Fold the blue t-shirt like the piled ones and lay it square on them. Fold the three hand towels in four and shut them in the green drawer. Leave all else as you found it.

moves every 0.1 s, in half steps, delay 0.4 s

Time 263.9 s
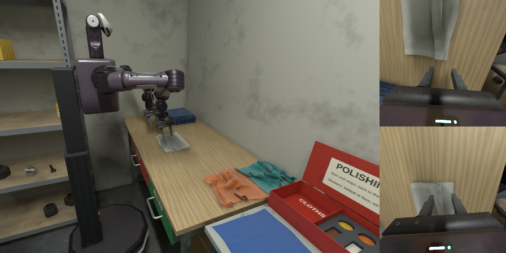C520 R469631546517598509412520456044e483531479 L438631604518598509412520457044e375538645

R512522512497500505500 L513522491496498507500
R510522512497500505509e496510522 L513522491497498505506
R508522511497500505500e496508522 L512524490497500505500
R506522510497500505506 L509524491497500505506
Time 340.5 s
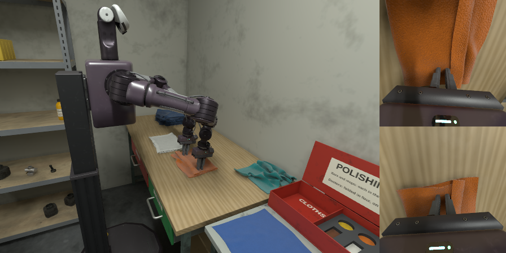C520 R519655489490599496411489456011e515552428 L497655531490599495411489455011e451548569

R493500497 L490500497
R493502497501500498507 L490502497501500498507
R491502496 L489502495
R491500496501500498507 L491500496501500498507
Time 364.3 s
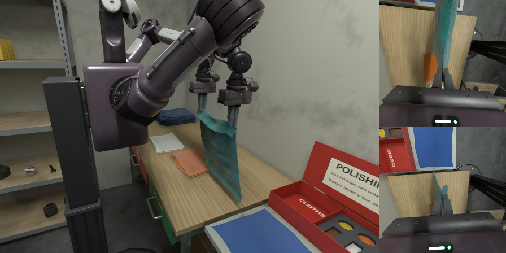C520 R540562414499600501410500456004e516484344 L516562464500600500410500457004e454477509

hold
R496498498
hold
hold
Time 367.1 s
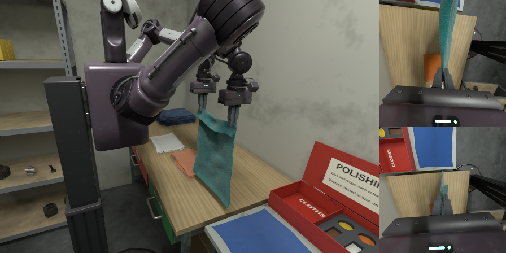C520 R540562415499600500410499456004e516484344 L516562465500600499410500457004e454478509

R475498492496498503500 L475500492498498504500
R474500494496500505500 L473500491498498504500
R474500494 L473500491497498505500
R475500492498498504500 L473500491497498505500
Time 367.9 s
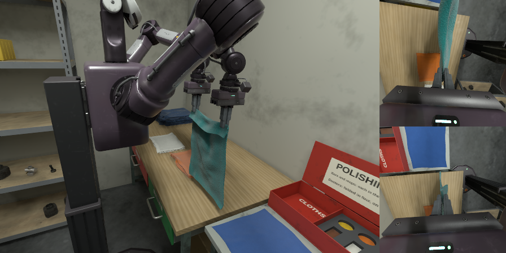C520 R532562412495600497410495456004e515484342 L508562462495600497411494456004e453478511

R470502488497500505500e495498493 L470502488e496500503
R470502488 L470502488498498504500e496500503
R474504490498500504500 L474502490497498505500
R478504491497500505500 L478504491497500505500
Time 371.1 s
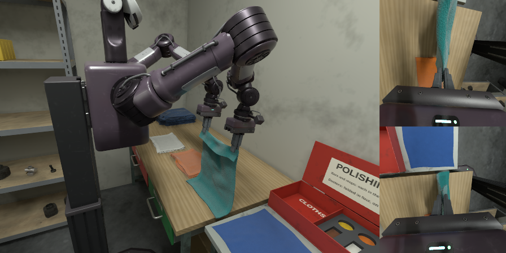C520 R547591420487599494411485456004e529493358 L523591469487599493411485456004e469492510

R528538516e523544535 L530540517
R526538515499500502500 L528538516499500502500
R526538515499500502500 L526536515
R526536515499500502500 L524536514499498502500e527546482
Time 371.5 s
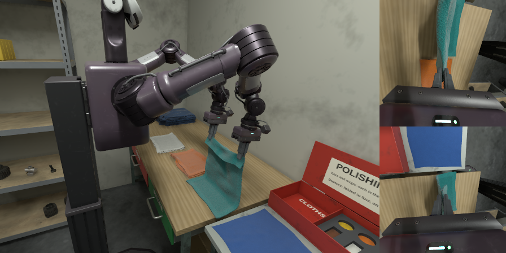C520 R556601424486599492412484456004e534499366 L531601473485599492412483456004e475499507

R524534514499500502500e510536538 L524536514e526552484
R523534513499500502500e511544537 L523534513499500502500e525554481
R522532510499500502500e509540537 L521532512499500502500e521552479
R519528511499500502500 L517530510499500502500e519552478
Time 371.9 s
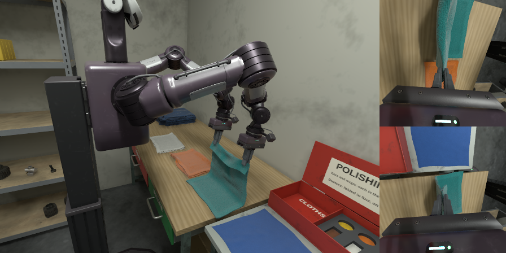C520 R562610427484598492412482456004e538507373 L538609476484598492412482456004e481506503

R514524509 L513526511499500502500e517542475
R510518507 L510518507
R506512505 L506512505
R501506503499500502500 L501506503
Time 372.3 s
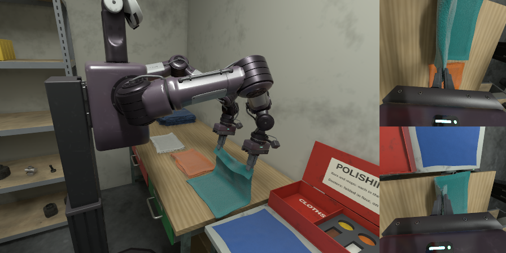C520 R568617430482598491412480456004e540514380 L544617479482598491412480456004e486516500

R498502499 L496502503
L495500502499500502500
hold
hold
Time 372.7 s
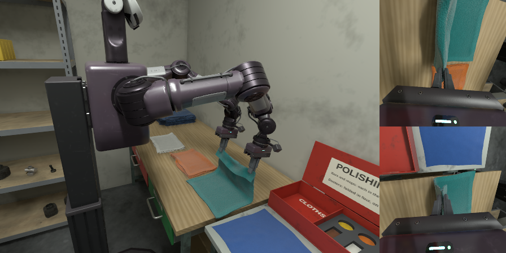C520 R571621431482598491412480456004e540518384 L547621481482598491412480456004e488522497

hold
hold
hold
R494498499 L494498499
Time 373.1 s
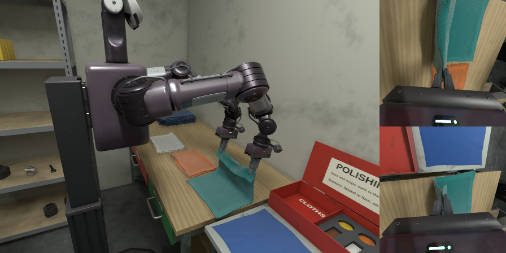C520 R571622431481598491413479456004e540519385 L547622481481598491412479456004e488523496

hold
hold
hold
hold
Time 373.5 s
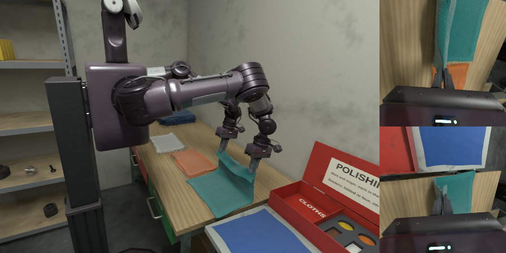C520 R571622431481598491413479456004e540519385 L547622481481598491412479456004e488523496

hold
hold
R495498497497500501500 L491498500
R493500497 L489500499499500502500
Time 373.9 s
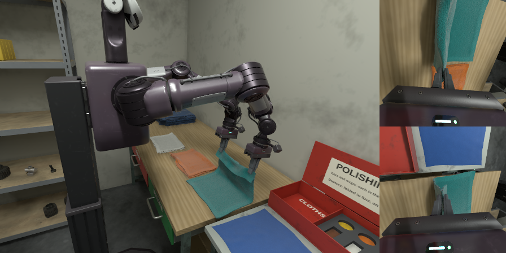C520 R571622431481598491413479456004e540519385 L547622481481598491412479456004e488523496

R488504497498500504500 L488504497497500505500
R484506492497500507500 L485506495497500507500
R483508490496500509500 L479508492497500507500
R478512490496500509500 L476512491496500509500
R475516488496500509500 L472516489495500511500
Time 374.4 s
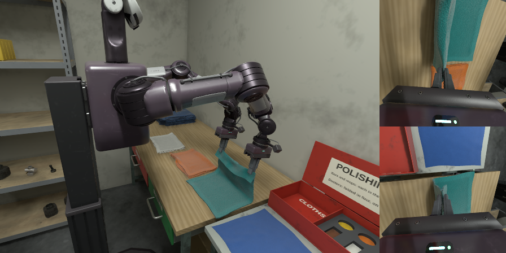C520 R570622431481598490413478456004e540519385 L546622480481598490413478457004e488522496

R474516485495500511500 L470518488495500511500
R473518482495500511500 L469520487495498511500
R468522483493500510500 L467522486495498511500
R464526483493500510500 L465524485495500511500
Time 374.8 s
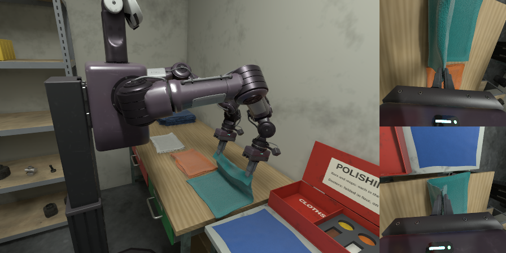C520 R566625429474596487414471457004e540521387 L542625478474596487414471458004e489526494

R463526484495500511500 L461526484495500511500
R464528483495500511500 L459528483495500511500
R464528483495500511500 L461528484495500511500
R464526483495500511500 L463528484495500511500
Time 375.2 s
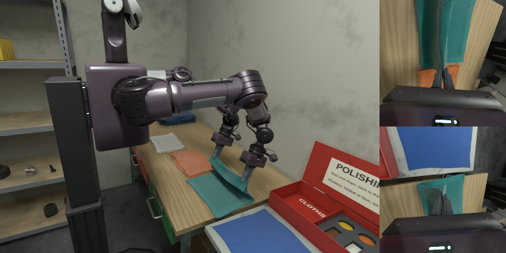C520 R561629425468593483417464458004e540524388 L537629475467593484417464458004e489528494

R466524483496500509500 L465526485494500508500
R464526483497500507500 L465526485495500506500
R466524483497500507500 L467526486497500507500
R468522484497502507500 L469524485497500507500
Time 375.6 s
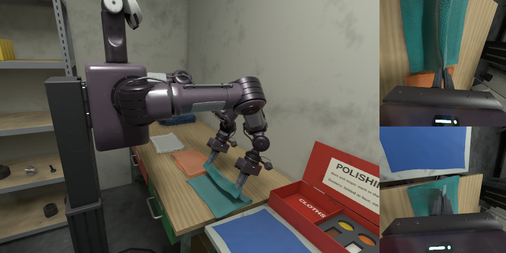C520 R554636421460590480420456460004e541528388 L530636471460590480420456460004e490533493

R469522485497502507500 L471522486497500507500
R475522488497500505500 L474520490497500505500
R480520490 L479520492498500504500
R483518494499500502500 L483518494
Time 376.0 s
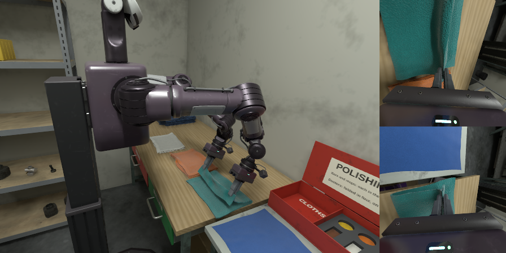C520 R548642418456587477422450461004e541533387 L523642468455587478422450461004e489538494

R485518495 L485518495
R488514497 L487516498
R490512497499500497500 L489514499502500496500
R495512497503500490500 L493512501504500491500
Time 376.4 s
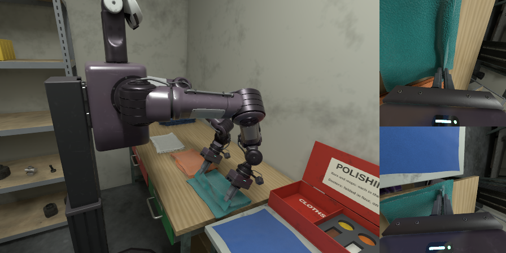C520 R543647415453585477424447462004e541536386 L519647465452585476424447462004e489542493

R496512498507500486500 L495512502506500487500
R498510499508500484500e502508463 L497510501508500484500
R499508502507500486500e499512466 L497508501508500484500
R500506500506500487500e500510473 L499506502507500486500
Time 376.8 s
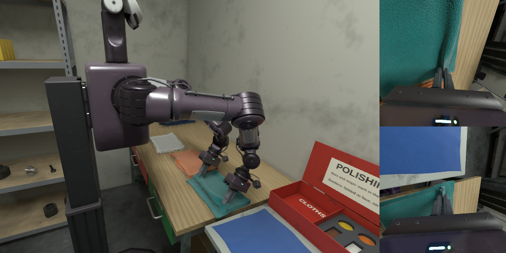C520 R542651415454586477423449462004e541539385 L518651465454586477423449462004e489544494

R501504503506500487500 L499504502504500487500
R499502502504500491500 L499500502503500490500
R499500502503500493500 L499500502503500495500
hold
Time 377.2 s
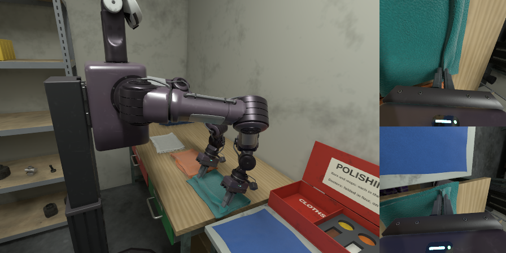C520 R542653414464591482418460459004e542539377 L518653465464592482418460459004e487543500

L497500501501500498500
hold
R497498501
hold
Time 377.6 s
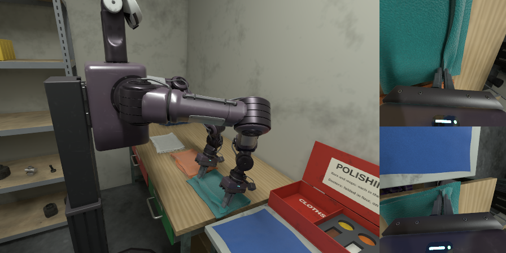C520 R542654415469594484416466458004e542539373 L518654465469594484416465458004e486542503

hold
L500500500501500498500
hold
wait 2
R499500502503500495500 L499500502503500495500
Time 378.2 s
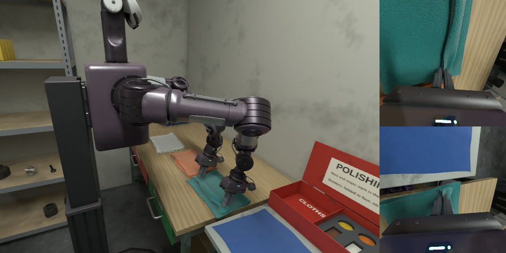C520 R542654415469594485416466458004e542539373 L518654465469594484416466458004e486542504

R501502503505500489500 L499500502504500491500
R501502503507500486500 L499500502507500486500
R501502503509500482500 L501502503509500482500
R501502503510500480500 L501504503510500480500
R501504503510500480500 L501504503510500480500
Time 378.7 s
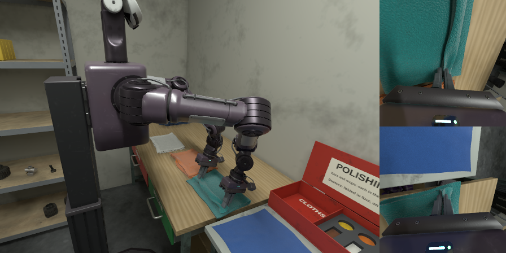C520 R542654415470594485415467458004e542539372 L519654465470594485415467458004e485542504

R501504503509500482500 L501504503509500482500
R498506499508500484500e496510476 L499504502507500486500
R498504499507500486500 L497504501507500486500
R496502500505500489510e494514480 L496502500506500487510
